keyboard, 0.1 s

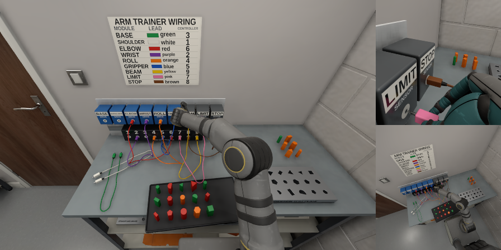R 79 484 597, 3 77 63, 100 0 -4, 3, tips 14 28 105, 13 49 106, 5 37 55. Base. Camera 666, 0 63 77, 100 0 0

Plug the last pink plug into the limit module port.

> w2 x3
